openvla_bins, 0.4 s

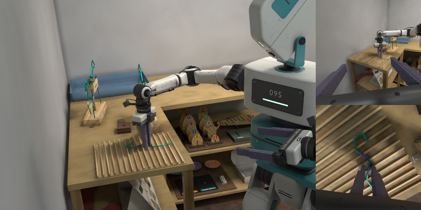R -51 180 1700, 7 92 37, 50 -36 79, 17. L 293 111 1151, -73 -5 68, 64 -40 66, 128. Base. Camera 1639, -7 -93 -37

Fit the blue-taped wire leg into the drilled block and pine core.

128 128 128 128 128 128 0 128 128 128 128 128 128 255 128 128 128
